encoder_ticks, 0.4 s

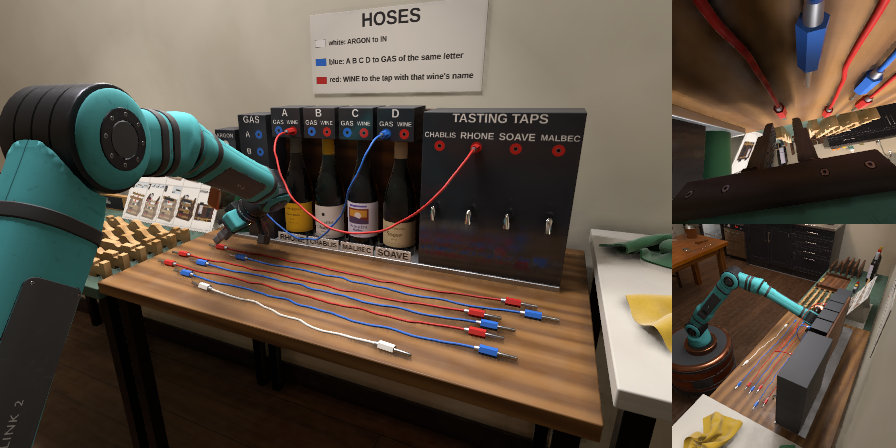R joints -11 33 82 56 65 -103, 931 331 38, 3 77 -64, -100 4 0, 25. Camera 99 -403 427, 86 41 -32, 42 -91 -3
1928,2419,2984,2681,2784,881,25

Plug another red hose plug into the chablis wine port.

1928,2429,2994,2690,2775,861,25
